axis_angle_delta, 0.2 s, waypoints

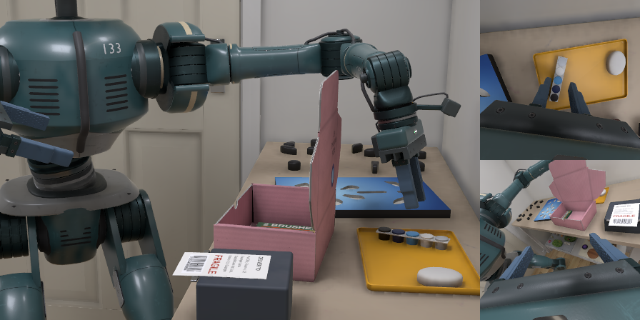R 440 -97 216, -19 91 -38, 97 11 -23, 110. L 497 466 83, 21 17 -96, 64 -77 0, 34. Base. Camera 1388 -214 411, -90 37 -24, 38 92 0

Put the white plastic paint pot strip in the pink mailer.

right position: 0.0 0.0 0.0
left position: 0.0 0.0 -0.2; rotation: -0.05 -0.39 0.92 0.1
base: 0.0 0.0 0.0
